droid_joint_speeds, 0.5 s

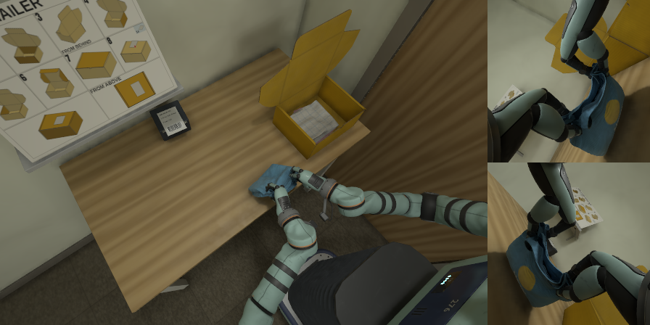R joints 24 19 -45 110 -9 -66 60, 502 -28 107, 61 1 -79, 74 35 57, 3, tips 13 27 105, 18 43 106, 3 43 106. L joints 35 36 -58 115 -3 -74 82, 502 69 107, 61 1 -80, -75 34 -57, 4, tips 12 -25 105, 16 -41 105, 4 -42 105. Torso joints 266. Base. Camera 351 315 897, 33 -27 -91, -58 -81 3

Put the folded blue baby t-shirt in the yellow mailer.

[0.21, -0.04, 0.18, 0.01, 0.66, -0.37, -0.18, 1.00, 0.000, 0.000, 0.000, 0.000, 0.000, 0.000, 0.000, 0.000, 0.000, 0.21, 0.03, 0.14, 0.02, 0.66, -0.19, -0.16, 1.00, 0.000, 0.000, 0.000, 0.000, 0.000, 0.000, 0.000, 0.000, 0.000, 0.001, 0.000, 0.000, 0.000]
